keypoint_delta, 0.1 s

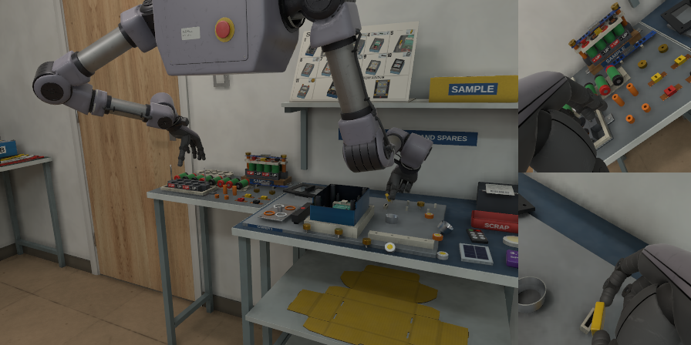R 420 400 1242, -28 96 5, 31 3 95, 14, tips 15 26 108, 22 65 110, 5 44 68, -12 41 60, -27 39 55. L -249 273 1355, 0 100 0, -49 0 -87, 96, tips 15 12 123, 26 -105 124, 5 -106 125, -16 -106 122, -40 -102 103. Base. Camera 451, -1 23 97, 100 3 0

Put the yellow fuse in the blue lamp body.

R511505497474490521477491510t501502500i500497499m500500500r500500500l500500500 L500500500t500500500 B500500500
